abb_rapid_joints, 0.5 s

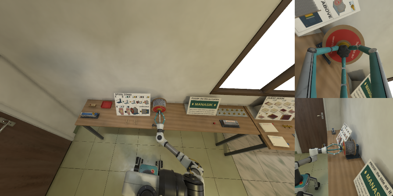R joints 17 28 -60 92 -74 -49 162, 640 -53 896, 100 9 0, 7 -82 57, 38, tips 0 -26 198, 22 12 198, -23 12 198. Torso joints 388. Base. Camera 67 5 1906, 60 9 -79, 14 -99 0
MoveAbsJ [16.6,28.3,-59.7,92.3,-73.8,-49.3,162.4], vmax, fine, tool0;
g_MoveTo 38.2;
Set_thumb [0.0,-26.0,198.1];
Set_index [21.6,12.2,198.0];
Set_middle [-22.6,12.2,198.4];
Set_torso [387.7];
Set_base [0.0,0.0,0.0];

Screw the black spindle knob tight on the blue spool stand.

MoveAbsJ [17.5,28.8,-61.1,92.3,-73.2,-50.2,150.3], vmax, fine, tool0;
g_MoveTo 44.0;
Set_thumb [0.0,-29.4,197.7];
Set_index [24.2,13.9,197.9];
Set_middle [-25.4,13.9,198.3];
